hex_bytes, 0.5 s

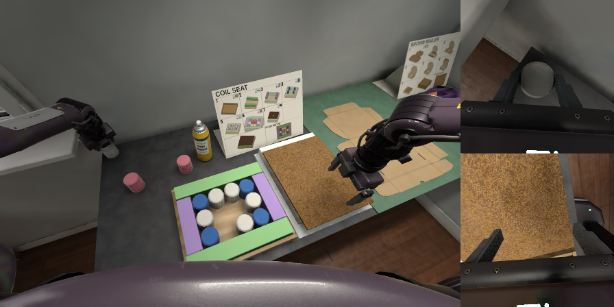R 350 513 255, 0 100 0, 13 0 -99, 110. L -550 610 496, -36 88 31, 64 0 77, 56. Base. Head 0 54. Camera 687, 0 81 59, 100 0 0

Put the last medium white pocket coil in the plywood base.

80080080080080080000090B80C57382A7F87BA8C3800800800800800
